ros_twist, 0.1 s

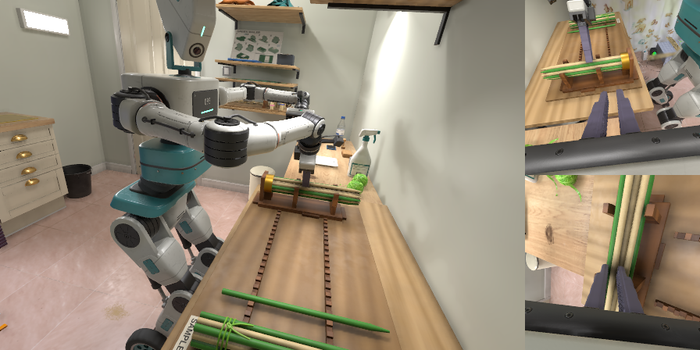R 513 32 124, 5 50 -86, 0 -86 -50, 17. L 441 282 217, -2 -82 -58, -100 3 0, 16. Base. Camera 495 -810 467, -16 91 -38, 98 20 8

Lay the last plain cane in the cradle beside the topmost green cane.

right_twist: {linear: {x: -0.005, y: -0.070, z: 0.066}, angular: {x: -0.04, y: 0.07, z: 0.04}}
right_gripper: {position: 0.017}
left_twist: {linear: {x: 0.000, y: 0.000, z: 0.000}, angular: {x: 0.00, y: 0.00, z: 0.00}}
left_gripper: {position: 0.016}
cmd_vel: {linear: {x: 0.000, y: 0.000}, angular: {z: 0.00}}
